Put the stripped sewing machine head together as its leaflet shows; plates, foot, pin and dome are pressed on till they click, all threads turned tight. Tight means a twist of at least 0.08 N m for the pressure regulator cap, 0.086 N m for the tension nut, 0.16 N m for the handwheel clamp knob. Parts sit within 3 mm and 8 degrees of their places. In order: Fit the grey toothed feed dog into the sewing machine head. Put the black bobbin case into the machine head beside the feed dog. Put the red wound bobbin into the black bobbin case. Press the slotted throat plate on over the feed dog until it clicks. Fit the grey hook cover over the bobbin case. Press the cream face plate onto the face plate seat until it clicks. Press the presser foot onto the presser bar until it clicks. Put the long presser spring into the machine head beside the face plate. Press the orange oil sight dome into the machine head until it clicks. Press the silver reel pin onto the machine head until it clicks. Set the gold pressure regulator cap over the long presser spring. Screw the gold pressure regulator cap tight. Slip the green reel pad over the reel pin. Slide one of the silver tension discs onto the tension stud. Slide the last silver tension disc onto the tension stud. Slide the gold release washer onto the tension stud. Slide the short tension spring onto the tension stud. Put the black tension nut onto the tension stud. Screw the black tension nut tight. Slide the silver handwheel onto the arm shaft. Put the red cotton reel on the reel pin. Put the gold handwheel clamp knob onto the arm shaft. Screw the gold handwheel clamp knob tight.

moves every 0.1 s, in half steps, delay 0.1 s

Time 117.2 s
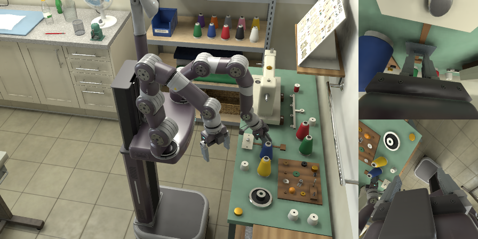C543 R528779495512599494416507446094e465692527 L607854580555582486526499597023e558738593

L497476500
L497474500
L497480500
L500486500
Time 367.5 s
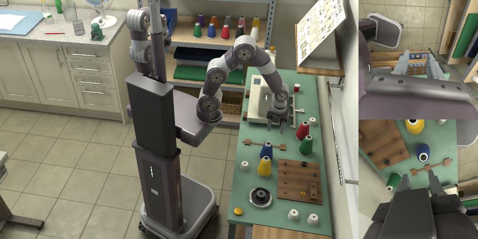C543 R607815556502600498411502546050e565704566 L470780688504599513537487592044e446692622

R531538432497534500500
R530538433500536500500
R528538432500536500500
R528538432499536499500
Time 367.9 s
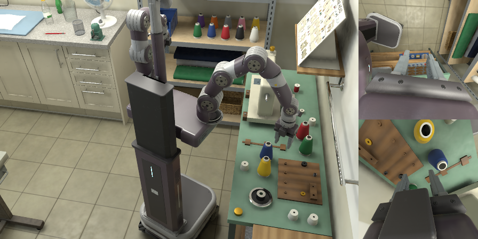C543 R614824541500600498427501568053e574713557 L470780688504599513537487592044e446692622

R528538432499536499500
R528540429500536500500
R527540430500536500500
R527540433499536499500
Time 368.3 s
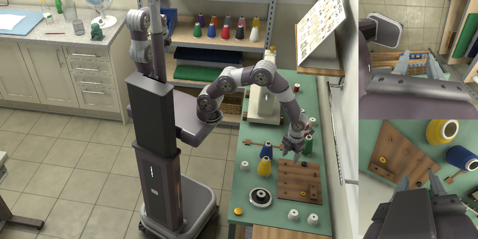C543 R619832528499600499445500583053e580721549 L470780688504599513537487592044e446692622

R527538433499536499500
R526540432499536499500
R524540431499534499500
R523538435499532499500
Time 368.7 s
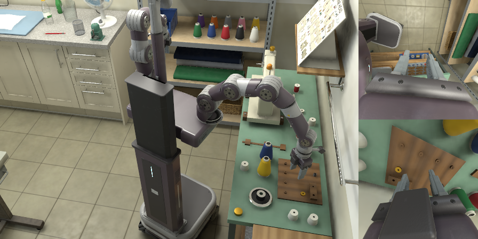C543 R625841513498600500469500595053e585733539 L470780688504599513537487592044e446692622

R521534444500530497500
R514524457500524497500
R510514471497516497500
R505510483499510499500
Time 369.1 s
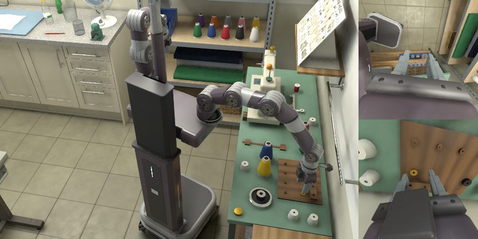C543 R629848500499600501490499600053e587746532 L470780688504599513537487592044e446692622

R504506490499506499500
R504502496499504499500
hold
hold
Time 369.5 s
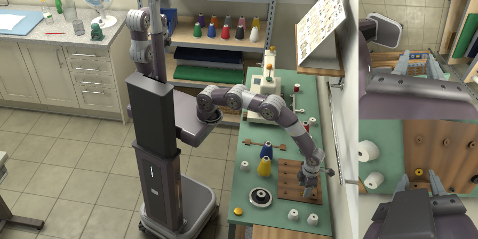C543 R630850497499600500496500600053e587749530 L470780688504599513537487592044e446692622

hold
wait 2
R497496503
hold
hold
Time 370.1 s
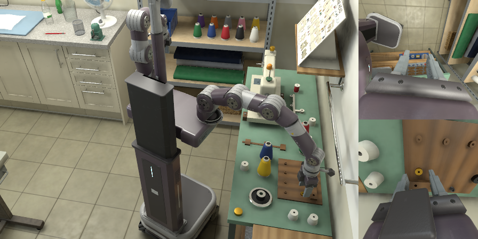C543 R630850498500600500496500600053e587749531 L470780688504599513537487592044e446692622

hold
R499508501500500500487
R500520503500500500483
R499526504
R500526503
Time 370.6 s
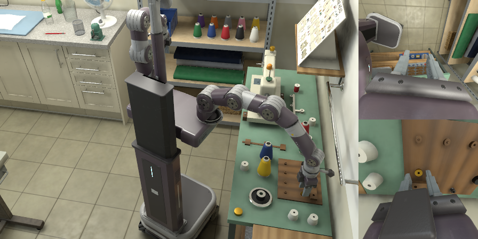C543 R630852498500600500496500600036e588750530 L470780688504599513537487592044e446692622

R499520501
R499514501
hold
R499500501
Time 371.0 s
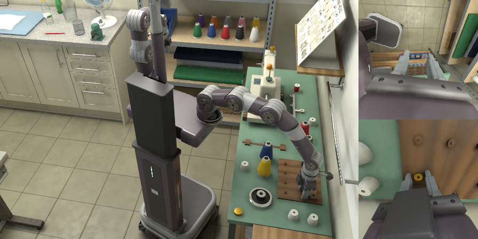C543 R630857498499600500496500600036e588754530 L470780688504599513537487592044e446692622

hold
hold
R499498501500498500464
hold
hold
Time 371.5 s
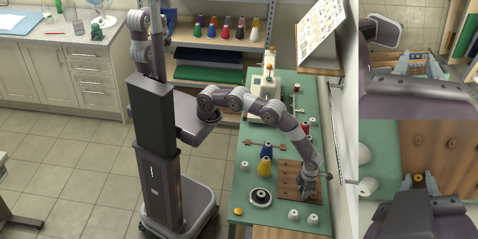C543 R630857498500600500496500600024e588754530 L470780688504599513537487592044e446692622

hold
R499496501
R499490501
R499482501
R499476501
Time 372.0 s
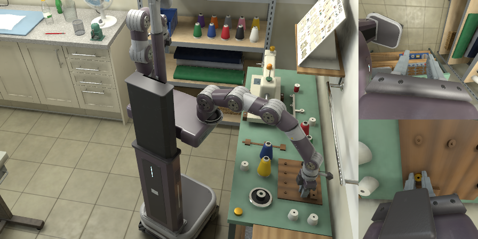C543 R630857498500600500495500600019e588754530 L470780688504599513537487592044e446692622

R499474501
R499480501
R500484500
hold
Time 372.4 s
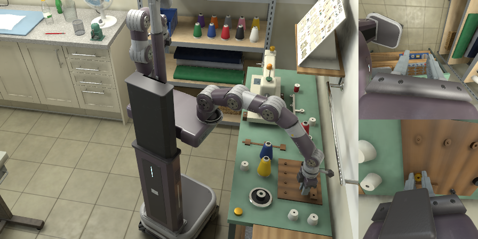C543 R630852498500600500495500600019e588750531 L470780688504599513537487592044e446692622

R499496501
hold
hold
R499490513500500497500
R502480525501500496500
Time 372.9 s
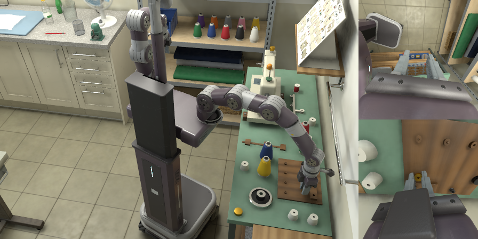C543 R630851498500600500495500600019e588750531 L470780688504599513537487592044e446692622

R506464545504500490500
R507450565505500486500
R506440578506502484500
R508434585507502483500
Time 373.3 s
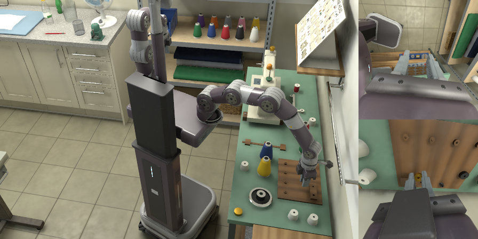C543 R632843509509600502495499600019e585735538 L470780688504599513537487592044e446692622

R508432587506502481500
R507434589506502481500
R507434589506502481500
R504434589503502481500e468436552 Le500502500
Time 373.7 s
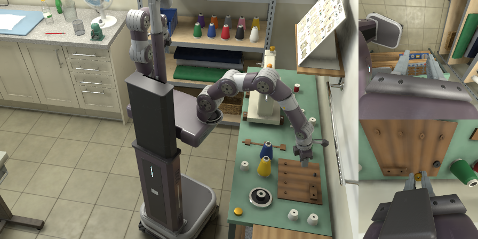C543 R634829528523597505497496600019e578720549 L470780688504599513537487592044e446692622

R504434589503502481500
R504434589503502481500
R504436589503502481500
R503436591502502480500
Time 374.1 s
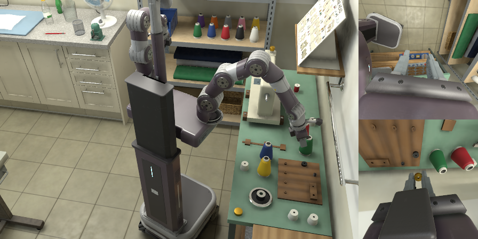C543 R635815546536593505498495600019e569708561 L470780688504599513537487592044e446692622

R501436592502502480500
R498440592502502480500
R500440591501502477500
R498438592501502477500
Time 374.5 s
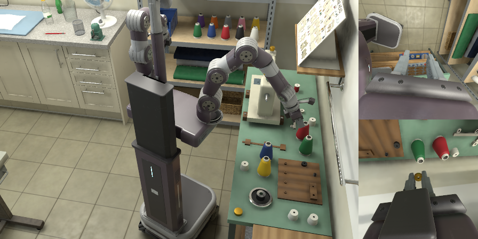C543 R635804564548587504499496600019e561702570 L470780688504599513537487592044e446692622

R496440595501502477500
R496444595503502476500
R493444595501502474500
R492444597501502474500
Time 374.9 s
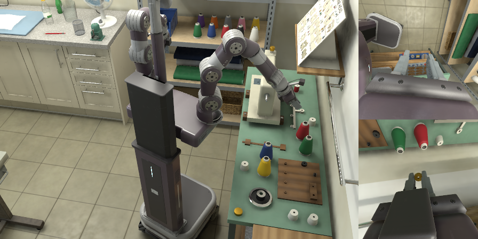C543 R635790586565576503501496600019e546698579 L470780688504599513537487592044e446692622

R489446597503500473500
R487450599503500473500
R485454599501502474500
R482458599500502476500
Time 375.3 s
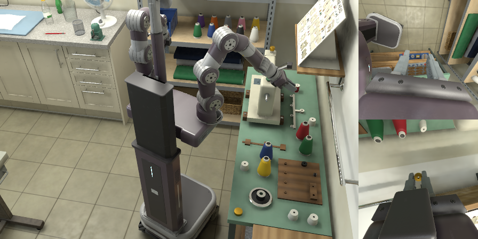C543 R633781604577563502501495600019e541697582 L469780688504599513537487592044e446692622

R479462599501502477500
R478468598500504479500
R472478598499504477500
R469486598497504479500
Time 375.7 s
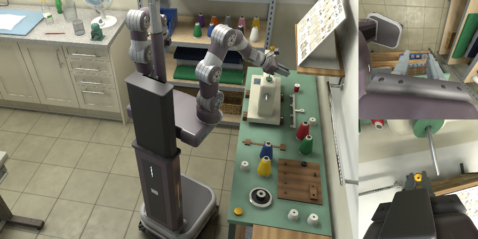C543 R627772628588547498504496600019e541699594 L469780688504599513537487592044e446692622

R465498597496506480500
R459508595496506480500
R456516592496506480500
R456524586497506482500
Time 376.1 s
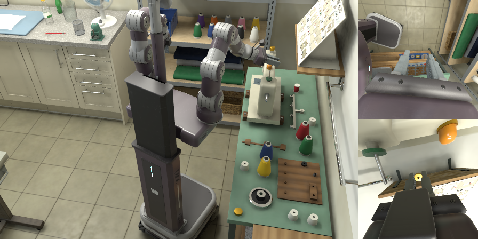C543 R619772650594533493508498600019e542706612 L469780688504599513537487592044e446692622

R452532581497506482500
R452538578496506483500
R452544575496506483500
R453550571496506483500
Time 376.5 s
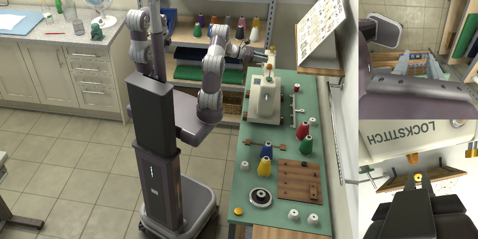C543 R609779668597520486514499599019e539721632 L469780688504599513537487592044e446692622

R455554569496506483500
R456558565495506485500
R462558558495504485500
R468552552496502486500
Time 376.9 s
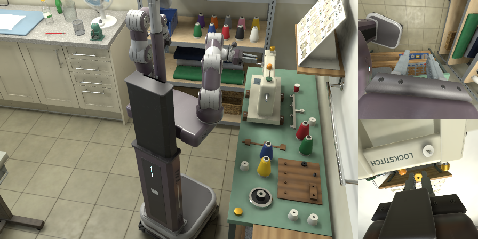C543 R598792683598507480520501598019e534743647 L469781688504599513537487592044e446692622

R475542537498502490500
R486528522500500494500
R494518513501500496500
R496510507500500497500
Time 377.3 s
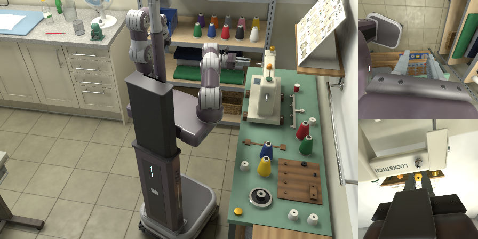C543 R593800690598501478522501598019e532754651 L469781688504599513537487592044e446692622

hold
hold
R501498499
hold
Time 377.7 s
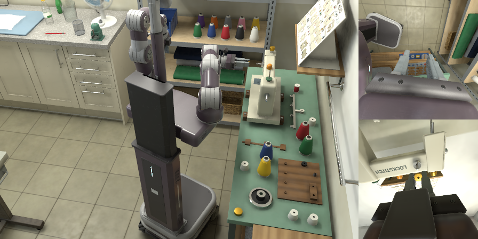C543 R593801692598499478522501598019e531757652 L469780688504599513537487592044e446692622

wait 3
R501498496
R502498494
hold
hold
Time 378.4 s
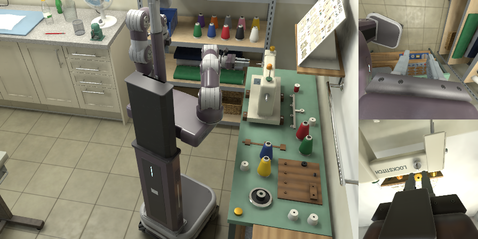C543 R593801692598499478522501598019e531757652 L469780688504599513537487592044e446692622

hold
R512498492
R525498490
R532498488500502500500
R533498487
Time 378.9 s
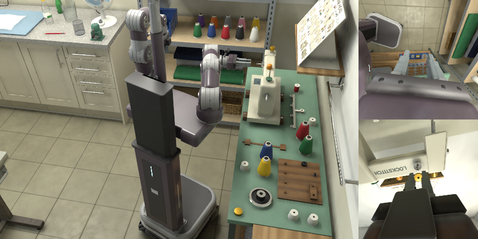C543 R596801691598499478522501598019e534757652 L469780688504599513537487592044e446692622

R526498489
R517496493
R507496495
hold
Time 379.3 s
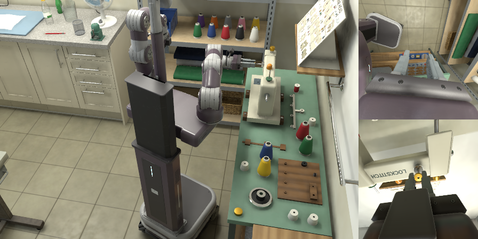C543 R601801689597499477523501597019e537756651 L469780688504599513537487592044e446692622

hold
hold
R503498497
R505498497501500499500
R508500497
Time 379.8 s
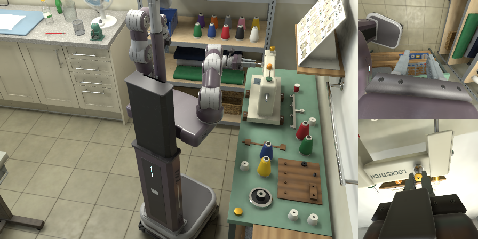C543 R602801689597499477523501597019e537756651 L469780688504599513537487592044e446692622

R508500497
hold
hold
hold
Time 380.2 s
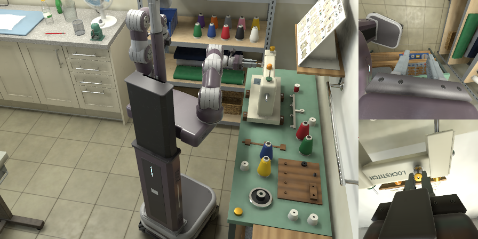C543 R603801689597499477523501597019e538756651 L469780688504599513537487592044e446692622

R511498494
R521498492
R526498491
R526498491
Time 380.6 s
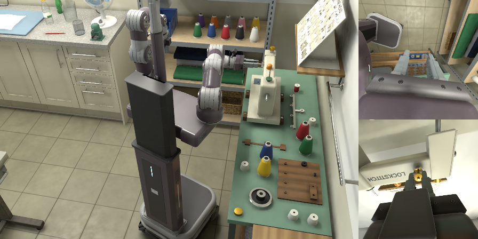C543 R606801688597499477523501597019e539756651 L469781688504599513537487592044e446692622

R519498493
R512498495
R505498497
R503498497
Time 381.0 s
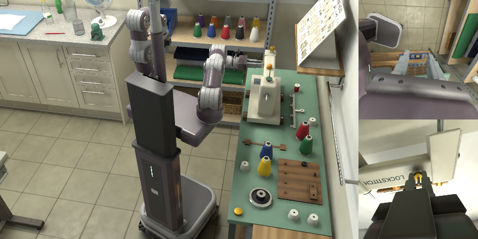C543 R610801687597499477523501597019e542756650 L469780688504599513537487592044e446692622

hold
hold
R503498497500500500510
R503498497500500500509
hold
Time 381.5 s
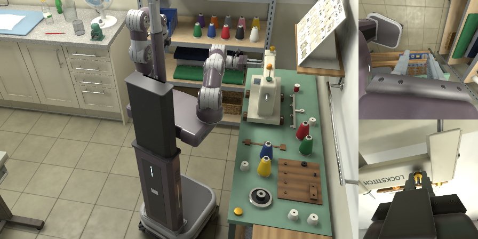C543 R610801687597499478523501597029e542756650 L469780688504599513537487592044e446692622

R500500497
R493500499
R479498503
R463494505500500500516
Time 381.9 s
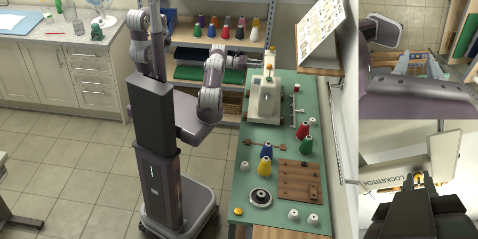C543 R609801687597499477523501597028e541756650 L469780688504599513537487592044e446692622

R448490507497498500500
R463476502492494506500
R501448490485486511500
R530430478478480515500
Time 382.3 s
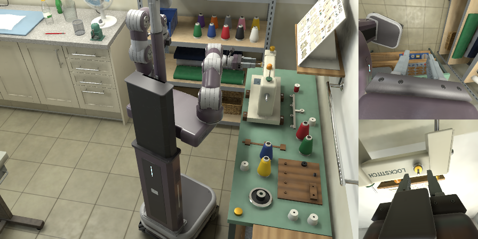C543 R601797689598501481519506598044e537748648 L469781688504599512537487592044e446692622

R538428469477478517500
R537434464477478517500
R536442462477480517500
R537446458477480517500
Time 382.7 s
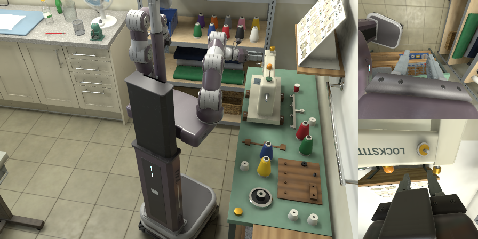C543 R608784683599510495502522598044e539730639 L469780688504599512537487592044e446692622

R535452454478478515500
R532456448478478515500
R532460446477478517500
R530466442477478517500
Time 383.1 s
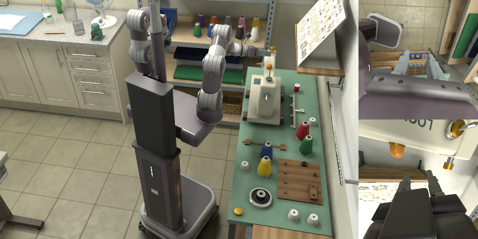C543 R617773673596524511480539590044e543710618 L469780688504599512537487592044e446692622

R530472439478478515500
R527478436478478515500
R526484435477478514500
R523490432477476514500
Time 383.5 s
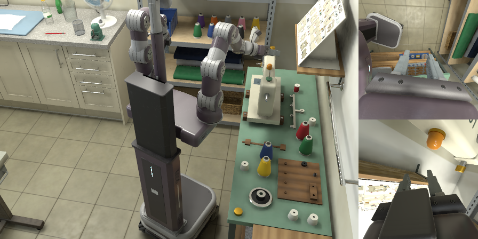C543 R624768659590538521460551577044e542700600 L469780688504599512537487592044e446692622

R520496429477478514500
R517504424475478516500
R515514423475478516500
R511522421477478514500
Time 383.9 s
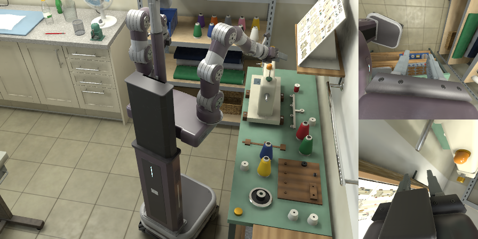C543 R627768645582551528444557560044e541697590 L469780688504599513537487592044e446692622

R508530419475480516500
R504540418474480514500
R501548421474480514500
R500552422473482516500
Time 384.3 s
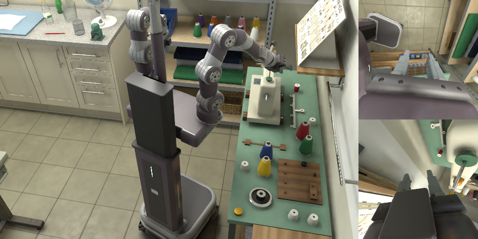C543 R629776626569566530428559536044e540696583 L469780688504599513537487592044e446692622

R499558419473482516500
R501560421474482514500
R504560420474482514500
R506562417474482514500
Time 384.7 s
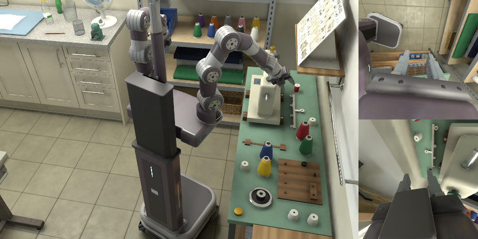C543 R629786611558578525418556516044e545696581 L470780688504599513537487592044e446692622

R512564414472480513500
R516564413472480513500
R519562412474480514500
R521562409475478513500
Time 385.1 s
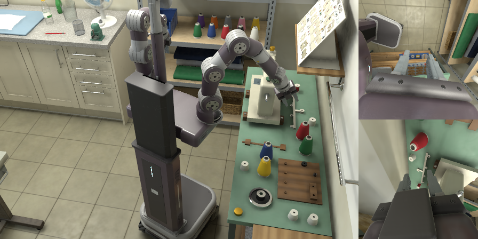C543 R632801590544589516412545489044e560702577 L469780688504599513537487592044e446692622

R524560412477478511500
R526560411478478510500
R529560410478478510500
R530560412478478510500
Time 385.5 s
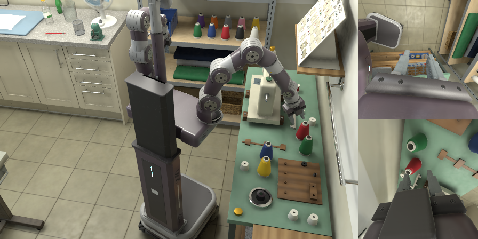C543 R637815571533594508412534467044e573710570 L470780688504599513537487592044e446692622

R530558412478480507500
R529556413479480506500
R532556413481478507500
R533558412481478507500
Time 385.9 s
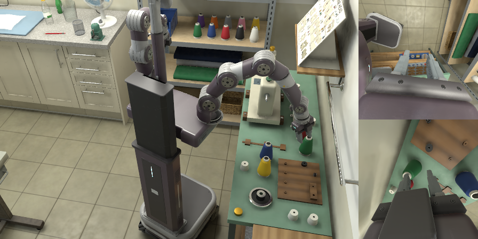C543 R642826554526597500416523451044e582718564 L470780688504599513537487592044e446692622

R532558413479478506500
R532556416479478506500
R529550422480480504500
R523540438483484504500
